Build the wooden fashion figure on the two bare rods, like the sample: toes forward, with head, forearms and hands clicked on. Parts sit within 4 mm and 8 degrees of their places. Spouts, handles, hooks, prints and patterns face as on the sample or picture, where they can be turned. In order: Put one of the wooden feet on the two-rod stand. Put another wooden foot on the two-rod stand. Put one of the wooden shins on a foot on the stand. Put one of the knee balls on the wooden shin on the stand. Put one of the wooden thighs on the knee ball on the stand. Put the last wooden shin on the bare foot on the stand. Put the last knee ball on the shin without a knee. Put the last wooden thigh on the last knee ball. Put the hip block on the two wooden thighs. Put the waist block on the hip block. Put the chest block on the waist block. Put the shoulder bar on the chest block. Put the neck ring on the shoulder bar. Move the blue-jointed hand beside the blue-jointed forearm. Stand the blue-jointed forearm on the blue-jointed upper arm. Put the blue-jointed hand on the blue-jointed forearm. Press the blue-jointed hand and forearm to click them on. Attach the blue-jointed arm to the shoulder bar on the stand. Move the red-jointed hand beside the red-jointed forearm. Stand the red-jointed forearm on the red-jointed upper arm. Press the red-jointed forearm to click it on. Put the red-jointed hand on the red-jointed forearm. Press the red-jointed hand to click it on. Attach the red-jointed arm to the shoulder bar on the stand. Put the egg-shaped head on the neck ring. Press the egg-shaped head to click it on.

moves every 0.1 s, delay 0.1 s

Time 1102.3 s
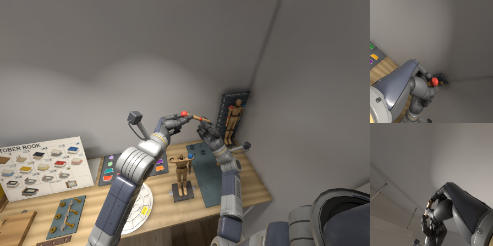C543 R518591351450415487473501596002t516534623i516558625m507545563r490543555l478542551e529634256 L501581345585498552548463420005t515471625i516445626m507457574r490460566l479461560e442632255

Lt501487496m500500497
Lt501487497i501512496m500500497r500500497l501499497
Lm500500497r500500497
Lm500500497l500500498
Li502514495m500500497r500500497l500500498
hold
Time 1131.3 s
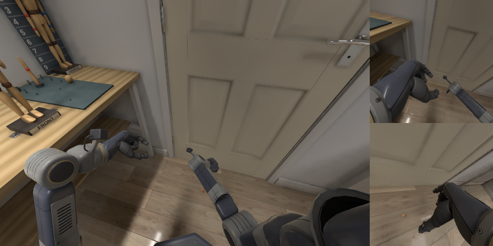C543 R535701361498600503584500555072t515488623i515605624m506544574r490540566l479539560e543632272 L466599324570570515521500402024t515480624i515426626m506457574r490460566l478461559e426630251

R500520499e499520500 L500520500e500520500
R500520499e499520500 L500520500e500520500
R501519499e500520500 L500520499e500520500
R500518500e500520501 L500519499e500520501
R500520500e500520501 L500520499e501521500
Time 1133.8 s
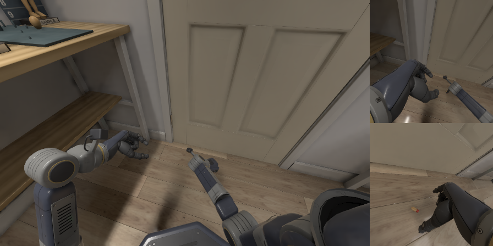C543 R535701361498600503584500555072t515488623i515605624m506544574r490540566l479539560e543632273 L466599324570570515521499402024t515480624i515426626m506457574r490460566l478461559e426630251

R500510500e500515500 L500510499e497512505
R500507500e500508500 L500506499e499508502
hold
hold
hold
L500501500
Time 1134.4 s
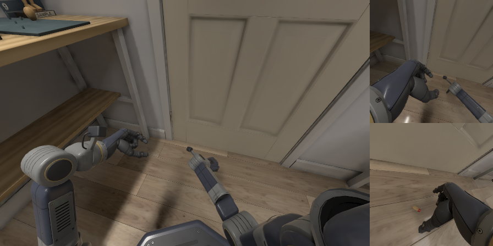C543 R535699361498600503584500555072t515488623i515605624m506544574r490540566l479539560e543634272 L466597324570570515521500402024t515480624i515426626m506457574r490460566l478461559e425630253

hold
hold
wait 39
R500500500t500502501i500499500
R500504500t500514502i500491502
R500507499t500517500i500489502
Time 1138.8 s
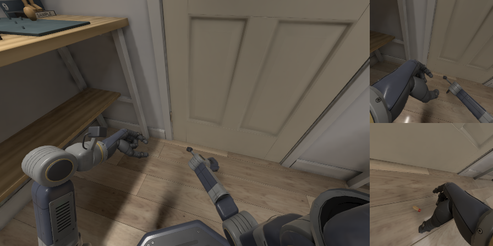C543 R535700361498600503584500555070t515489623i515604624m506544574r490540566l479539560e543634272 L466598324570570515521500402024t515480624i515426626m506457574r490460566l478461559e425630253

R500510499i500485496
R500511499500501500500t500508494i500488494
R500511500t500510487i500489487
R501511500t500510484i501489485
R500511499t500510488i501490489
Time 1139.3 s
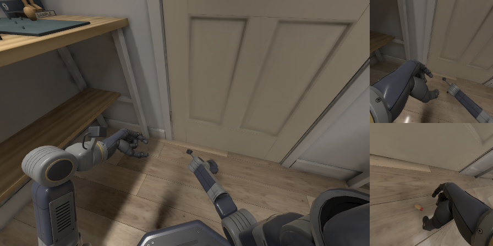C543 R535706360498600503584500554037t516511616i515582616m506544574r490540566l479539560e543633274 L466598324570570515521500402024t515480624i515426626m506457574r490460566l478461559e425630253

R500511499t501512494i501490495
R500512500t501510498i501491499
R500511500t502510499i501495500
R500510499501501500500i501495500
R500508499t499496499i500498499
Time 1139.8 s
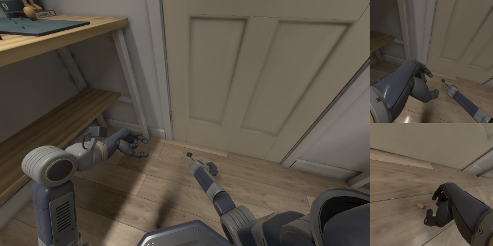C543 R535712360498600503584500554015t517526607i517569608m506544574r490540566l479539560e542632276 L466598324570570515521500402024t515480624i515426626m506457574r490460566l478461559e425630253

R500504500500500500500t499494500i500497500
Rt500499500
hold
Rt501504500
Rt500501499i500498499
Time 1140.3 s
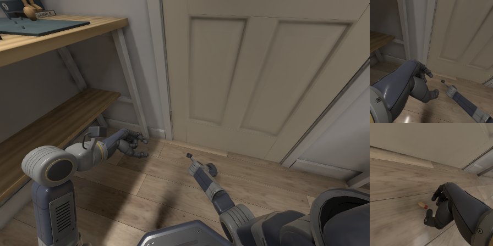C543 R535714360498600503584500554014t517526607i517566608m506544574r490540566l479539560e541632277 L466598324570570515521500402024t515480624i515426626m506457574r490460566l478461559e425630253

Rt500503499i501496498m500500499r500500498l500500498
Rt500501500i500499500m500499500r499500500l500500499
Rt500503499i500497499m500500499r500500499l500500499
Rt500500501i499502501m500500501r500500501l500500501
hold
Rt500499501
Ri500501500
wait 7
R500500501
hold
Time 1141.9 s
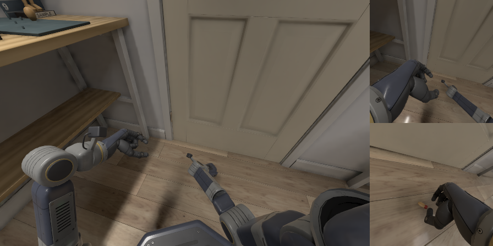C543 R535714360498600503584500554011t517528607i518565608m506544574r490540566l479539559e541632277 L466598324570570515521500402024t515480624i515426626m506457574r490460566l478461559e425630253

R500499500
hold
hold
R501505500501501499500
R502512499502502498500
R502515499503503498500
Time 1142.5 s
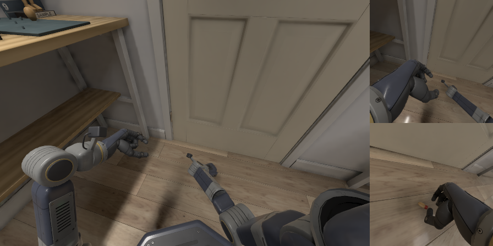C543 R535715360499600504585499553011t517528607i518565608m506544574r490540566l479539559e541632278 L466598324570570515521500402024t515480624i515426626m506457574r490460566l478461559e425630253

R502515500503502499500
R501514499501501499500
R500511500
R499505500
R500501500
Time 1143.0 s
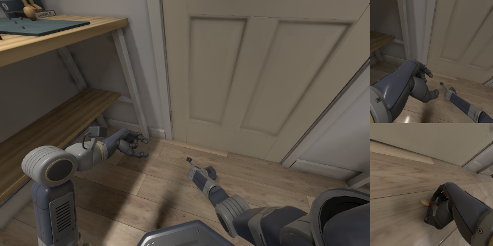C543 R536723360501600506586496550011t517528607i518565608m506544574r490540566l479539559e538629283 L466598324570570515521500402024t515480624i515426626m506457574r490460566l478461559e425630253

hold
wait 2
R500500500
R500502499
R500503500
R500502500
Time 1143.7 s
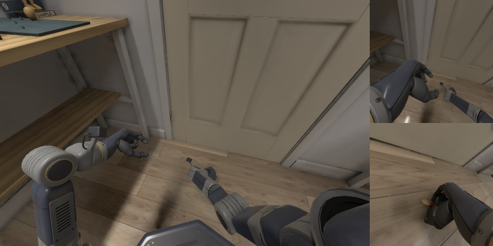C543 R536724360501600506586496550011t517528607i518565608m506544574r490540566l479539559e538629284 L466598324570570515521500402024t515480624i515426626m506457574r490460566l478461559e425630253

R500502500
R500503499
R500499499
hold
hold
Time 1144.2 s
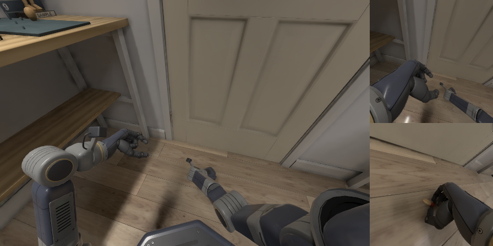C543 R536725360501600506586496551011t517529606i518565608m506544574r490540566l479539559e537628285 L466598324570570515521500402024t515480624i515426626m506457574r490460566l478461559e425630253

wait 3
R501500499
R501501499
hold
hold
Rt500504500i500496500
Rt500505500i500495500
hold
Ri500495500
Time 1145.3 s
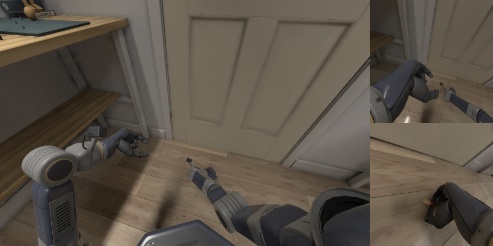C543 R536725360501600506586496551007t517531606i518562608m506544574r490540566l479539559e537628285 L466598324570570515521500402024t515480624i515426626m506457574r490460566l478461559e425630253

Ri500495500
Rt500502500i500495500
Rt500503500i501495500
Rt500499500i500499499
Rt501502499i501497498m500500498r500501499l500500499
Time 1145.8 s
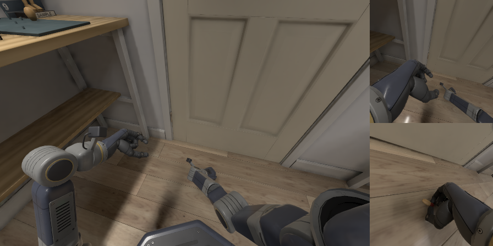C543 R536725360501600506586496550002t517533606i518557608m506544574r490540566l479539559e537628285 L466598324570570515521500402024t515480624i515426626m506457574r490460566l478461559e425630253

Rt501503498m500500497r500500497l501500497
R500500500i500496498m500500497
R500500500501500500500t500503499m500500497r500500497
Rm500500497r500500497l500500498
Ri501496499m500500497r500500497l500500498
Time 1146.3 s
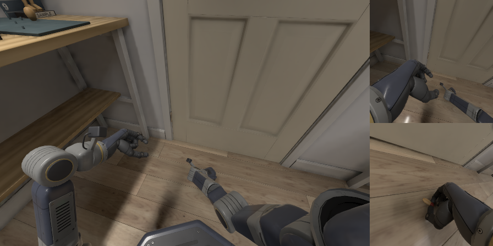C543 R536725360501600507586495550001t518534605i519557608m507544570r490540563l479539557e537628285 L466598324570570515521500402024t515480624i515426626m506457574r490460566l478461559e425630253

Rm500500497r500500497l500500498
Rm500500497l500501498
R500498500
R500497500m500501498r500501498l500501498
R500494500
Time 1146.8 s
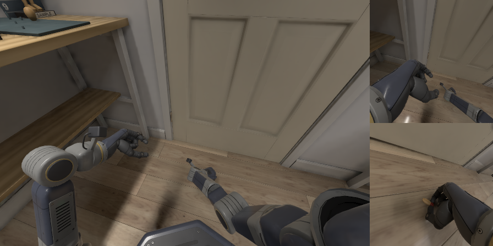C543 R536725360501600507586495550001t518534606i519557608m507544566r490540559l479540553e538628285 L466598324570570515521500402024t515480624i515426626m506457574r490460566l478461559e425630253

R500492500
R500491500i501495497m500500499r499502499l500501500
R500490500
R500490500
R500490500
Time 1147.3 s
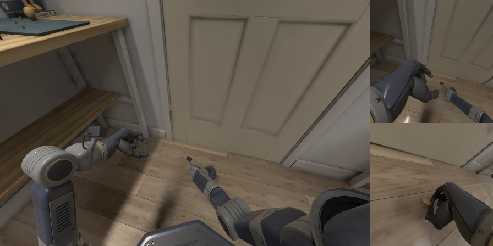C543 R536720360501600507586495550001t518534606i519557608m507545564r490542557l478541552e539630281 L466598324570570515521500402024t515480624i515426626m506457574r490460566l478461559e425630253

R500488500
R500484500
R500481499
R500479500
R500487500
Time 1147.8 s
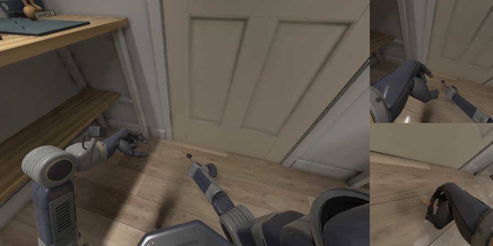C543 R536712360501600507586495550001t518534606i519557608m507545564r490542557l478541552e541632276 L466598324570570515521500402024t515480624i515426626m506457574r490460566l478461559e425630253

R500495500
hold
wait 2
R500499500 L500499499
R500496500e500496501 L500496499e500496500
R500492500e500492501 L500492500e500492500
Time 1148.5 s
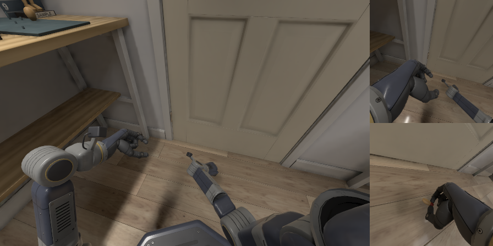C543 R536710360501600507586495550001t518534606i519557608m507545564r490542557l478541552e542633275 L466598324570570515521499402024t515480624i515426626m506457574r490460566l478461559e425630253

R500488500e499487501 L500488500e500488500
R500485500e499484501 L500484500e501485499
R500481500e500480501 L500481499e501481499
R500477500e500479500 L501478499e499479501
R500474500e500480499 L501475499e497477504
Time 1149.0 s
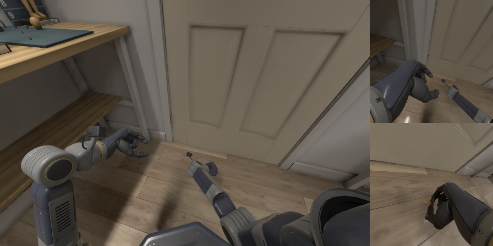C543 R536710360501600507586495550001t518534606i519557608m507545564r490542557l478541552e542634275 L466597324570570515521500402024t515480624i515426626m506457574r490460566l478461559e425631253

R500475499e501480498 L500474499e497477505
R500476499e500480499 L500476500e499478503
R501478500e500479501 L500478500e500479501
R501479500e500479501 L500479500e500480499
R500479500e500479501 L500479499e500480499
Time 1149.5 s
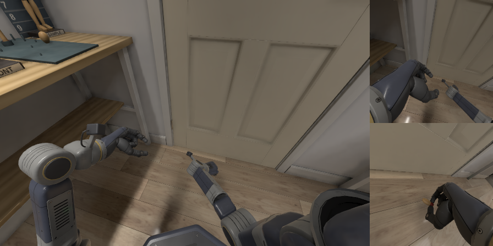C543 R536708360501600507586495550001t518534606i519557608m507545564r490542557l478541552e542634274 L466596324570570515521500402024t515480624i515426626m506457574r490460566l478461559e424630255

R500479500e499479501 L500479499e500480500
R500480500e499479501 L500480499e501480499
R500479500e500479501 L501479500e500480500
R500479500e500479501 L501479500e500480500
R500480500e500479501 L500480499e501480499
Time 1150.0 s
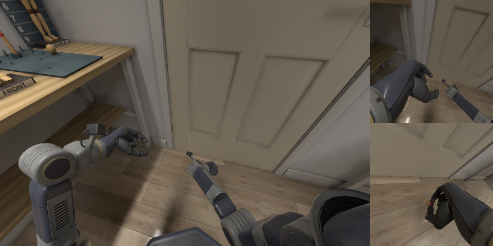C543 R536708360501600507586495550001t518534606i519557608m507545564r490542557l478541552e542634274 L466596324570570515521500402024t515480624i515426626m506457574r490460566l478461559e424630255

R500479499e500479501 L500479499e500480499
R500479499e500479501 L500479499e500479499
R500478500e499479501 L500479499e500479500
R500479500e499479501 L500479499e501480500
R500478500e500479501 L501478500e500479501
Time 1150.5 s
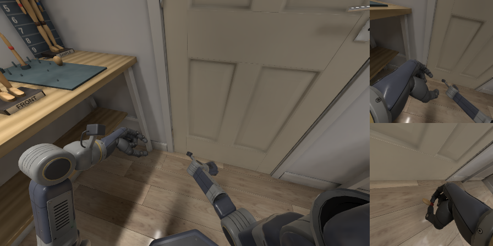C543 R536708360501600507586495550001t518534606i519557608m507545564r490542557l478541552e542634274 L466596324570570515521500402024t515480624i515426626m506457574r490460566l478461559e424630255

R500479499e500479501 L501479500e500480499
R501479500e499479501 L500479499e500480499
R501479500e499479501 L500479499e500480500
R500478500e500479501 L500479499e500479501
R500479499e500479501 L500479499e500479500
